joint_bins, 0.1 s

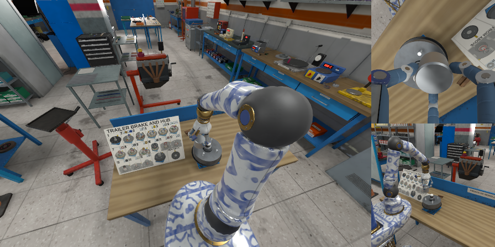R joints 51 8 44 122 -6 52 -19, 402 -56 1059, 0 1 -100, 96 27 0, 56, tips 0 -35 146, 33 19 146, -30 18 146. Torso joints 590. Base. Head -15 46. Camera 18 130 1616, 67 -18 -72, -26 -97 0

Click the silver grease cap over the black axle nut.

132 131 124 123 126 130 120 74 128 128 128 128 128 128 128 128 128 128 128 128 128 128 128
